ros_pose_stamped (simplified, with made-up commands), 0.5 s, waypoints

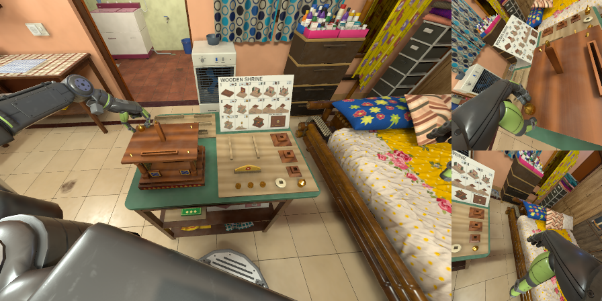R 409 -319 1183, 0 0 -100, 96 -26 0, 96, tips 15 -12 123, 21 106 124, 4 106 125, -13 107 122, -28 104 102. L 454 518 982, -2 0 -100, -84 54 2, 37, tips 15 -21 124, 24 -73 125, 6 -73 125, -10 -41 63, -22 -40 58. Base. Head 18 50. Camera 94 25 1421, 61 20 -77, 31 -95 0
right_pose: {position: {x: 0.4093, y: -0.3195, z: 1.1826}, orientation: {x: -0.795, y: -0.607, z: 0.001, w: 0.002}}
right_gripper: {position: 0.0960}
right_thumb: {thumb_x: 0.0149, thumb_y: -0.0120, thumb_z: 0.1231}
right_index: {index_x: 0.0211, index_y: 0.1057, index_z: 0.1242}
right_middle: {middle_x: 0.0040, middle_y: 0.1063, middle_z: 0.1253}
right_ring: {ring_x: -0.0125, ring_y: 0.1067, ring_z: 0.1216}
right_little: {little_x: -0.0281, little_y: 0.1044, little_z: 0.1022}
left_pose: {position: {x: 0.4539, y: 0.5178, z: 0.9817}, orientation: {x: 0.481, y: -0.877, z: -0.006, w: 0.008}}
left_gripper: {position: 0.0372}
left_thumb: {thumb_x: 0.0154, thumb_y: -0.0206, thumb_z: 0.1239}
left_index: {index_x: 0.0238, index_y: -0.0731, index_z: 0.1249}
left_middle: {middle_x: 0.0060, middle_y: -0.0727, middle_z: 0.1251}
left_ring: {ring_x: -0.0097, ring_y: -0.0409, ring_z: 0.0625}
left_little: {little_x: -0.0218, little_y: -0.0401, little_z: 0.0576}
base: {forward: 0.0000, left: 0.0000, turn_left: 0.000}
head: {pan: 0.314, tilt: 0.874}

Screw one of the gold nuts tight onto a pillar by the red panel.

right_pose: {position: {x: 0.4094, y: -0.3197, z: 1.1825}, orientation: {x: -0.795, y: -0.607, z: 0.001, w: 0.002}}
left_pose: {position: {x: 0.4548, y: 0.5167, z: 0.9828}, orientation: {x: 0.773, y: -0.634, z: 0.001, w: 0.003}}
left_gripper: {position: 0.0371}
left_thumb: {thumb_x: 0.0154, thumb_y: -0.0209, thumb_z: 0.1238}
left_index: {index_x: 0.0239, index_y: -0.0733, index_z: 0.1250}
left_middle: {middle_x: 0.0060, middle_y: -0.0733, middle_z: 0.1251}
left_ring: {ring_x: -0.0097, ring_y: -0.0408, ring_z: 0.0651}
left_little: {little_x: -0.0217, little_y: -0.0400, little_z: 0.0588}
base: {forward: 0.0001, left: -0.0002, turn_left: 0.000}
